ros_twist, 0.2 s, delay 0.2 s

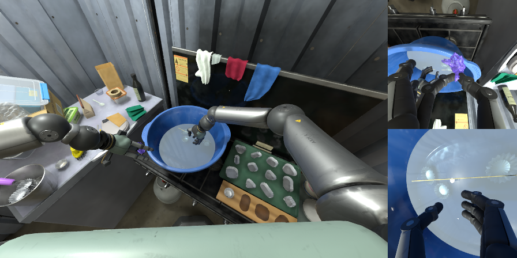R 649 -14 807, 24 33 -91, -54 -74 -41, 36, tips 0 -28 145, 23 26 147, 0 26 146, -23 26 147. L 470 259 995, 41 -28 -87, 57 82 0, 0, tips 0 18 145, 23 -78 145, 0 1 145, -23 -77 146. Base. Head -2 50. Camera 132 -1 1519, 64 -2 -77, -3 -100 0

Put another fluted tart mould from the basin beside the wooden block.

right_twist: {linear: {x: 0.015, y: 0.018, z: -0.035}, angular: {x: 0.00, y: 0.00, z: 0.00}}
right_gripper: {position: 0.030}
right_thumb: {thumb_x: 0.000, thumb_y: 0.023, thumb_z: -0.002}
right_index: {index_x: 0.000, index_y: -0.018, index_z: -0.002}
right_middle: {middle_x: 0.000, middle_y: -0.020, middle_z: 0.000}
right_ring: {ring_x: 0.000, ring_y: -0.017, ring_z: -0.002}
left_twist: {linear: {x: 0.000, y: 0.000, z: 0.000}, angular: {x: 0.00, y: 0.00, z: 0.00}}
left_gripper: {position: 0.000}
left_thumb: {thumb_x: 0.000, thumb_y: 0.000, thumb_z: 0.000}
left_index: {index_x: 0.000, index_y: 0.000, index_z: 0.000}
left_middle: {middle_x: 0.000, middle_y: 0.000, middle_z: 0.000}
left_ring: {ring_x: 0.000, ring_y: 0.000, ring_z: 0.000}
cmd_vel: {linear: {x: 0.000, y: 0.000}, angular: {z: 0.00}}
head: {pan: 0.00, tilt: 0.00}
